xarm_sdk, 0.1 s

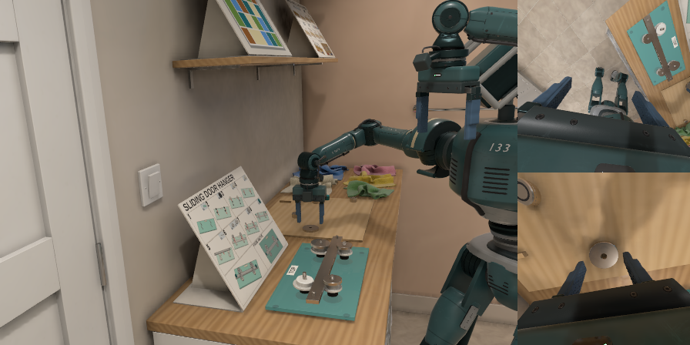R 336 -492 46, 1 1 -100, -75 66 0, 68. L 389 148 434, 0 0 -100, 0 -100 0, 110. Base. Camera 1065 803 570, -38 -90 -23, -92 40 -5
right.set_servo_cartesian([336.2, -491.6, 45.9, 180.0, 0.8, -131.6])
right.set_gripper_position(523)
left.set_servo_cartesian([389.2, 148.0, 434.1, 180.0, 0.0, 0.0])
left.set_gripper_position(850)
base.move(0.0, 0.0, 0.0)

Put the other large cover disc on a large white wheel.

right.set_servo_cartesian([336.2, -491.6, 23.9, 180.0, 0.9, -131.6])
base.move(-0.1, -0.1, 0.0)
